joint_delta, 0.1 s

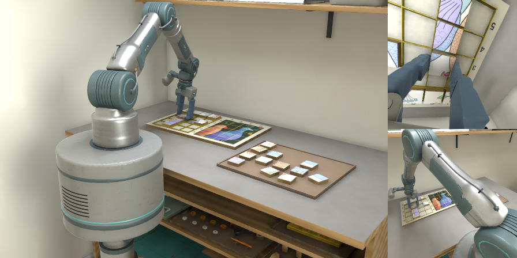R joints -14 55 79 16 44 6, 669 203 43, 0 20 -98, 7 98 20, 46. Torso joints 211. Base. Camera -933 -968 652, 78 53 -33, 56 -83 0

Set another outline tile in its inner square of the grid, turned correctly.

R499506499502494498494 B500500500
